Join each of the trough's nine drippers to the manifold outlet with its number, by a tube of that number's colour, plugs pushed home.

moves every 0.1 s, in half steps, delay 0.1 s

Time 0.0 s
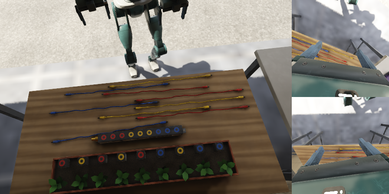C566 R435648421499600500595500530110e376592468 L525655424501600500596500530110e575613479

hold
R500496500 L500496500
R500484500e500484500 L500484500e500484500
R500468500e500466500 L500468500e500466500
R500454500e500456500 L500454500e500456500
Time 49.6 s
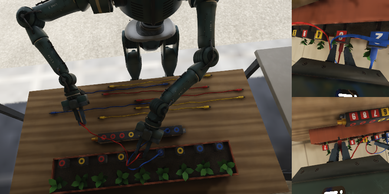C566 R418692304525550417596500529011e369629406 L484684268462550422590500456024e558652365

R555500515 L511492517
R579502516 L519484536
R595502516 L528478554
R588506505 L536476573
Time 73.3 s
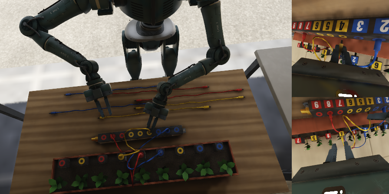C566 R450675309529550419594500534024e373632395 L494702296465549420592500460011e578666378

L500512500
L500512500
L500512500
L500510502502500498500
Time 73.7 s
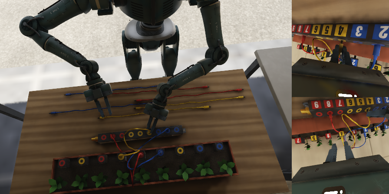C566 R450675309529550419594500534024e373632395 L494705296465549420592500460011e577667379

R500500500
hold
hold
L502518502
L502528504506500498500
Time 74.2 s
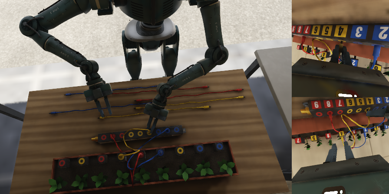C566 R450674309529550419594500534024e373632395 L494705296465550420592500460011e576667379

L503538506508500497500
L503546506512500495500e494498496
L503552508e494500496
L503552508512500495500
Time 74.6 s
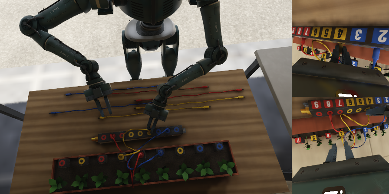C566 R450674310529550418594500534024e373632395 L494707296465550421591500460011e576668379

L505556508
hold
L505554508
L503548506512500495500
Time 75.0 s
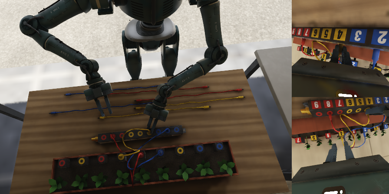C566 R450674310529550418594500534024e373632395 L494707296465550421591500459011e576668379

L502534504508500497500
L502518502504500498500
L500506500502500500500
L500498498500500500500
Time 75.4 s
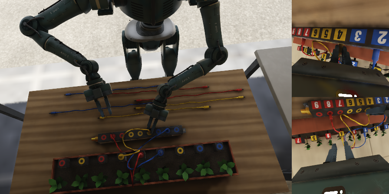C566 R450675309529550419594500534024e373632395 L494707296465549420591500459011e576668379

L500494498
hold
L500494498498498502500
hold
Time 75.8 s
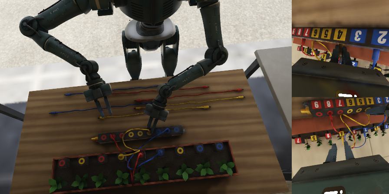C566 R450674309529550419594500534024e373632395 L494707296465550421591500459011e576668379

hold
L500498500498500500513
L500500500
L500500500500500500500
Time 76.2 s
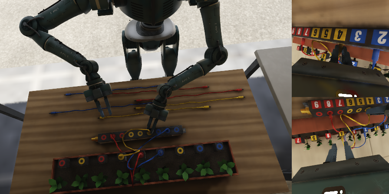C566 R450674309529550419594500534024e373632395 L494707296465549420592500460016e576668379

L502502504
L507494515
L512484529
L519474542e539494511
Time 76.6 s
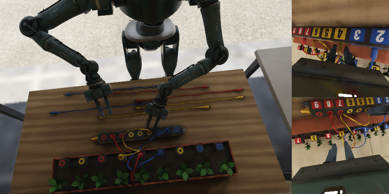C566 R450675309529550419594500534024e373632395 L495706298465549420592500460024e577668380

L522468548
L520472544
L515478535
L507488519
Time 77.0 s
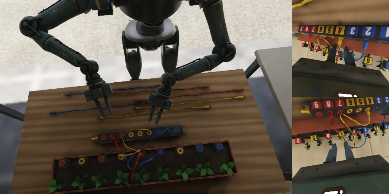C566 R450674309530550419594500534024e373632395 L499700308465549420592500460024e586667383

hold
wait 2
L500500500
hold
R499494510500500500495 L507494511500500500495
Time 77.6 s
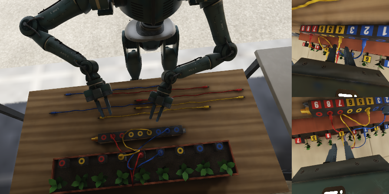C566 R450674309529550419594500534024e373632395 L500699309465549420592500460024e588667384

R496484530 L522484530
R498478544502498502500 L544476546502502498500
R510480549505496506500 L568472552505504492500e576466526
R524488544509490513500 L580478549509508487500e582448523
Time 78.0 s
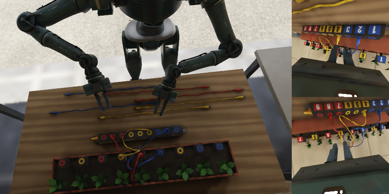C566 R450671316530551419594501535019e371630399 L506695317465551421591499459019e594666387

R531498537514484521500 L583486543514514479500e579434518
R534504531518482526500 L583492537518516475500
R538508527518480528500 L586496533518516473500
R542512524518480528500 L590498531520518474500
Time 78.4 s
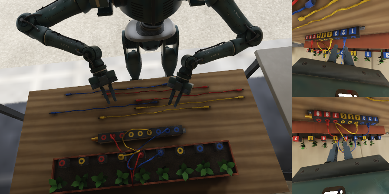C566 R457671324529564429588511546019e372629395 L525692326467564431586490450019e611653392

R545516520518480528500e535508437 L592500528520516474500
R547518518518480528500e542506431 L594502526518516473500
R547520516518482528500e548508430 L596502524518516473500
R547522514518482526500e556508432 L594504524520516476500
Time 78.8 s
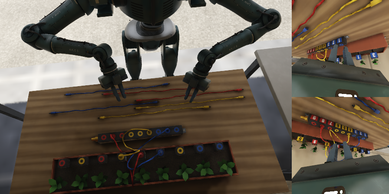C566 R466674329524579443576521561019e379631382 L545692332473579444576482438019e623638399

R545524512518482526500 L591506519520516476500
R545526512518480528500 L591508519518516473500
R545528510518480528500 L589508519518518473500
R541528509518480526500 L587510517520518474500
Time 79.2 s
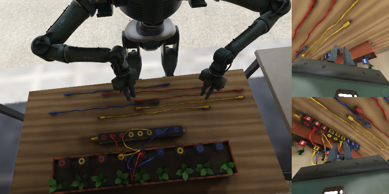C566 R476680331514589457561526575019e392632368 L565693336484590459564478426019e629629407

R538528507516482525500 L581510515520516474500
R536530507516482527500 L577512512518516473500
R534532507518480528500 L573512512518516473500
R530532504518480526500 L569514512518516473500
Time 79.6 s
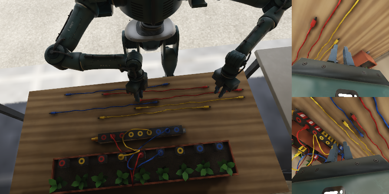C566 R485686333500595470544527586019e408633357 L583695339498596473549478416019e631626411

R524530504518482526500 L563514509518516473500e499490490
R520530504518482526500 L557514509518516473500e497492486
R518532503516480525500 L553514508518516473500
R512532503516480527500 L550516508518516473500
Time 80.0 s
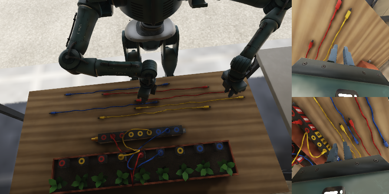C566 R490693333484597482526521594019e422634352 L597698342515598486534482408019e630625409

R508530503518482528500 L544516506518516473500
R506530502518480526500 L540516505518516473500
R502532502518480526500 L536516505518516475500
R496530502516482527500 L532518505518516475500
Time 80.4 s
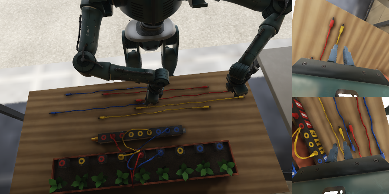C566 R491700334467594491507512599019e435636350 L606702343533594497520490403019e628626405

R492530499516482527500 L530520504518516473500
R488536499514484521500 L528528504514514479500
R482546499509490513500e516514505 L528538504509508487500
R482538499 L522534504
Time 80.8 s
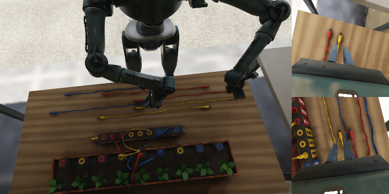C566 R489708334451587497494500600019e445638350 L613708344548587503508499400019e625628399

R490518499500498500500 L510516501500500498500
hold
R500500500
hold
R492506499 L508506503
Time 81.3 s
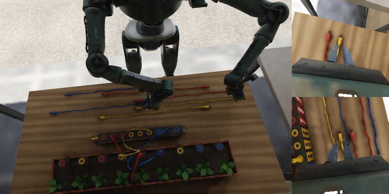C566 R487712334450587496492500600019e445640351 L615711344550587504508500400019e625630398

R478516500 L520516504
R470526502 L528528506500498500500
R472534500500498500500 L526534506
R476534500 L520532504
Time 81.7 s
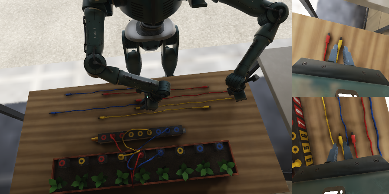C566 R483715334450587496492500600019e442641351 L618714345550587504508500400019e625631399

R486528499 L512526503
R492520499 L506520500
R496516500 L504516500
R498510500 L500510500
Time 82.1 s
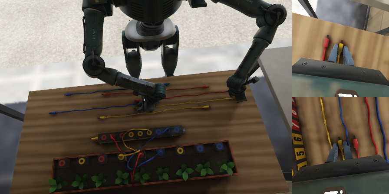C566 R480721334450587496492500600019e440644352 L622720345550587504508500400019e625633399

L500506500
R500506500
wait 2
R500504500500500500481 L500504500502500500481
R500502500 L500502500
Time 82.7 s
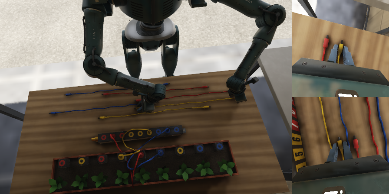C566 R480722334450587496492500600019e440644352 L622721345550586504509499400019e624633399

hold
hold
hold
R500498498 L498498502
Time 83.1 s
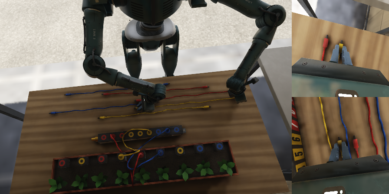C566 R480722334450587496492500600011e440644352 L622721345550586504508500400011e624634399

R502482498 L492480499
R506460498 L483458493498498502500
R506442498496504496500 L463436485496496506500
R504436496493508489500e471462490 L448426478493492509500e503472492
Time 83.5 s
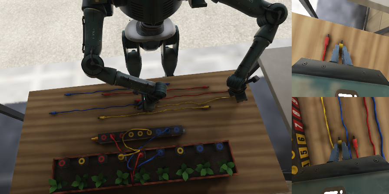C566 R480716334451587496492500600011e439643352 L619715345549587504509499400011e625632400

R498444494490514481500 L436430469487488517500
R495456492486518475500 L433440464482484523500
R493464489484518473500 L429448462480482524500
R491470487484518473500 L425452460480482524500
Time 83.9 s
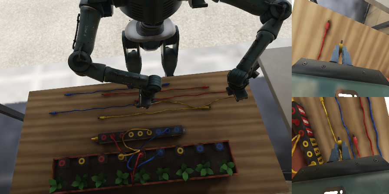C566 R480704332464593492504510599011e430636350 L605700338537593498520490402011e625627399

R489474485484520473500 L421454455480484524500
R487476485484520473500 L420456451480484526500
R487480483482518472500 L420460449480482526500
R485484483482518474500 L420462449480482524500e481494468
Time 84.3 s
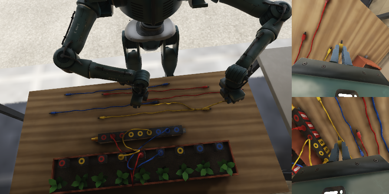C566 R477699329482597484521520596011e417634353 L588690328519597487535481408011e623626395

R486488481484520475500 L418466447480482524500e479492466
R486490479484518473500 L422468447480482524500e478502470
R486492477482518472500 L422470445480484524500e476508470
R486492477482518472500 L426474448480484524500e476508472
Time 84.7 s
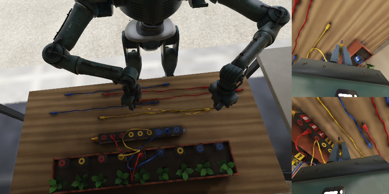C566 R474696325499596473539526588011e405634359 L570682316504597475551476417011e619626388

R486496477484520473500 L428476446480482524500e478506474
R486496475484520473500 L430478446478482524500
R488498473484518473500 L434480446478484524500
R490500473482518472500 L438484449480482526500
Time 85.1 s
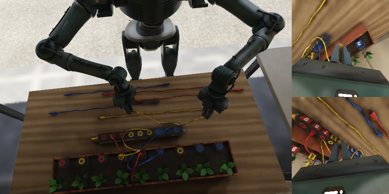C566 R472695319513591460557526578011e395636366 L554677305491591460566475429011e613627381

R492502473482518472500 L442488451480482526500
R494502473482518472500 L446488451480484524500
R496502472482520472500 L452490452478482524500
R496504472482520472500 L458494454478482524500
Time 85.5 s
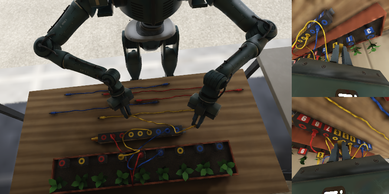C566 R470695313525581446572522566011e389639373 L542674294480581445579479442011e608631377

R498506470482518472500 L461496457480482524500
R500506470484518473500 L465496459480482524500
R500506470484520473500 L469498461480482524500
R502506472482520474500 L475500462478484524500
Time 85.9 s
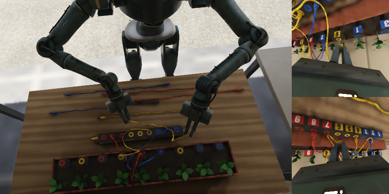C566 R470696307531567433585512552011e387644378 L533673285475567431589487456011e603638375

R504506470482520474500 L479502462478482524500
R509508469484518475500e515538511 L481504462480482524500
R511514463488512481500 L481512458487488517500
R513516459493506491500 L483518457493494507500
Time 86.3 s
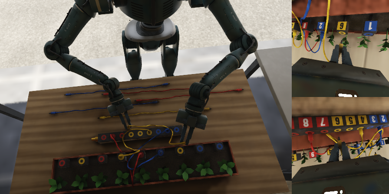C566 R471698300532552421592501539011e390653381 L529674276474552419595499469011e597647375

R508512473 L488512471
R503504490 L497504490
R500498500500500500500
hold
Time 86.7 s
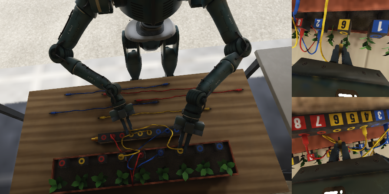C566 R473700295532550420593500537011e394657380 L527676271474550417595500470011e592649372

R500500500
L500502500
L500512502
L502524504e502506504
L502522502
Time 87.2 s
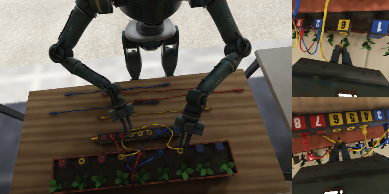C566 R473700295532550420593500537011e394656380 L527677271474550417595500470011e592650373

L502516500
L500514500
L500512500
L500510500
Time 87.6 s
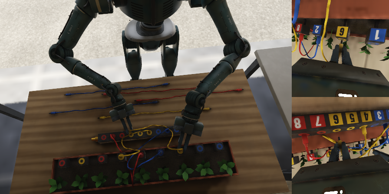C566 R473700295532550420593500537011e394657380 L527681271474550417595500470011e592651373

L500510502502500500500
hold
hold
L500518502504500498500
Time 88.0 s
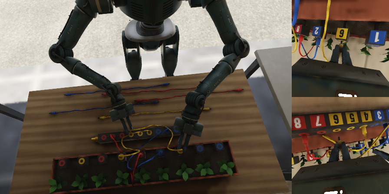C566 R473700295532550420593500537011e394656380 L527682271474549417595500470011e591651373

L500530504506500498500
L502538504508500497500
L502546506512500497500
L502552506
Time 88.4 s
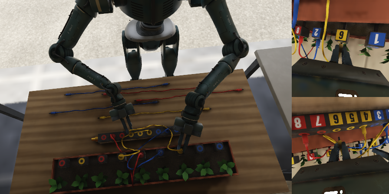C566 R473699296532550420593500537011e394656380 L527683271474550417595500470011e591652373

L502558506512500497500
L502554506
L502554506514500495500
L502552506
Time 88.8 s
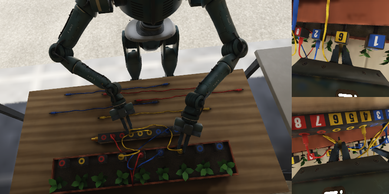C566 R473699296532550419593500537011e394657380 L527684271474549417595500470011e590653374

L502546504512500497500
L502532504508500499500
L500518502504498500500
L500506500502498500500
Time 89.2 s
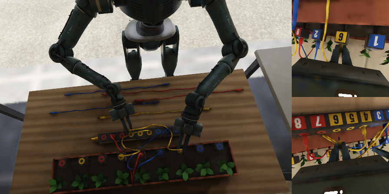C566 R473700296532550420593500537011e394657380 L527684272474549417595500469011e591653374

L500498500500500500500
L500496500
hold
hold
L500498500500500500513
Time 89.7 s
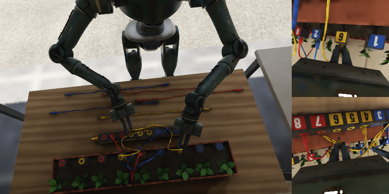C566 R473700295532550420593500537011e394657380 L527685272474549417595500470011e591653374

L500500500
hold
L500502504
L506490523e521494510
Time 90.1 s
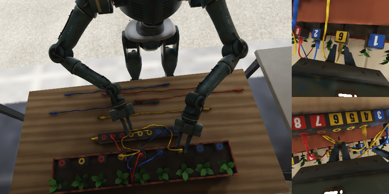C566 R473700295532550420593500537011e394656380 L527684272474549417595500470024e591653374

L516480547e542492524
L524474572
L529472589
L530474595
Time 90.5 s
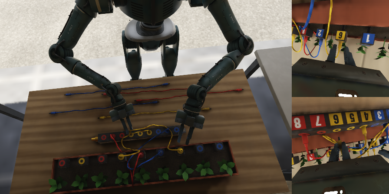C566 R473700295532550420593500537011e394656380 L530681281474549417595500470024e599652379

L530478599
L530480597e559486559
L530482597e557480561
L525486582
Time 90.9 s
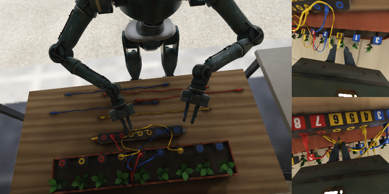C566 R473700295532550420593500537011e394656380 L537675302474549417595500470024e613651392

L519490562
L511496533
L503498510
hold
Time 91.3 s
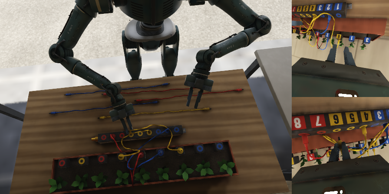C566 R473700295532550420593500537011e394656380 L541673316474549417595500470024e620648401

hold
hold
R500512500
R498522500
R498522500
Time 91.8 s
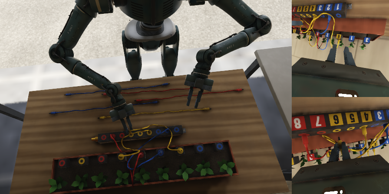C566 R473701295532550420593500537011e394657380 L541673316474550417595500470024e620648401

R500516500
R500514500
R500512500
R500510500502500500500
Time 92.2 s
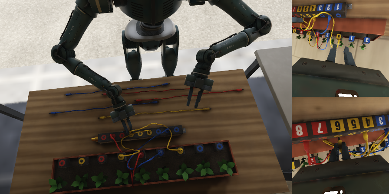C566 R472705295532550420593500537011e395659381 L541673316474550417595500470024e620648401

R500510500
hold
hold
R500518502504500500500
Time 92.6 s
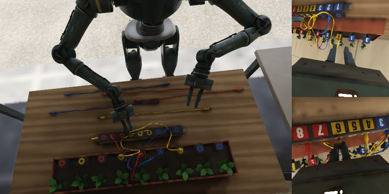C566 R472706295532550420593500537011e395659381 L541673316474549417595500470024e620648401

R500530504506500502500
R498540506510500503500
R497548508512500503500 L500502498
R497556510514500505500
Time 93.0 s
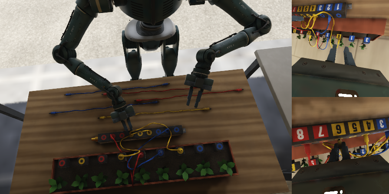C566 R472707295532550420593500537011e396660381 L541673317474549417595500470024e620648401

R497562510
R497558510
hold
R497552510
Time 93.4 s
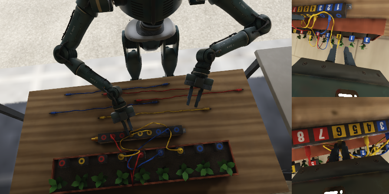C566 R472708295532550420593500537011e396661381 L541673317474549417595500470024e620648401

R497548508514500503500
R498534506510500503500
R500518502504500500500e500498496
R500506500502500500500
